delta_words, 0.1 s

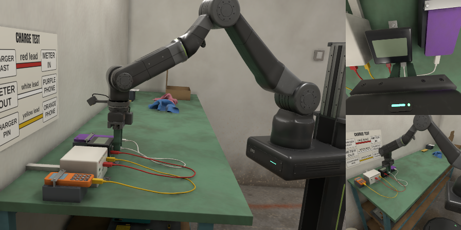R -161 316 951, 0 100 0, 1 0 100, 16. Base. Camera 368, 1 21 98, 100 -6 0

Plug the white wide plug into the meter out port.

R right 1 down 1 away 1 tipaway 0 close 16 B500500500
